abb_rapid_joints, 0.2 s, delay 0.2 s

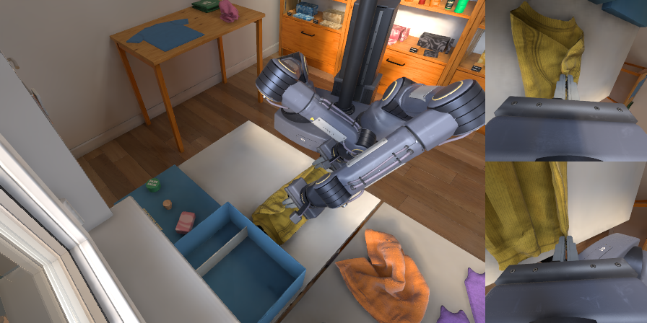R joints -25 73 38 101 -53 88 113, 259 17 38, -13 -57 -81, -18 -79 58, 3. L joints 8 53 23 92 -4 43 -2, 480 9 61, -13 -57 -81, -19 -79 58, 3. Torso joints 506. Base. Camera 977 216 814, -55 -41 -72, -54 84 -6
T_ROB_R: MoveAbsJ [-24.9,73.2,37.6,101.4,-52.6,88.1,113.2], vmax, fine, tool0;
T_ROB_R: g_MoveTo 3.1;
T_ROB_L: MoveAbsJ [8.1,53.4,22.6,91.9,-3.6,42.9,-2.3], vmax, fine, tool0;
T_ROB_L: g_MoveTo 2.7;
Set_torso [506.3];
Set_base [0.0,0.0,0.0];

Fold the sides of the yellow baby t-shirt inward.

T_ROB_R: MoveAbsJ [-26.8,76.5,35.8,97.3,-51.6,90.9,112.2], vmax, fine, tool0;
T_ROB_R: g_MoveTo 0.4;
T_ROB_L: MoveAbsJ [13.5,57.1,24.5,90.4,-2.5,43.2,-7.8], vmax, fine, tool0;
T_ROB_L: g_MoveTo 0.1;
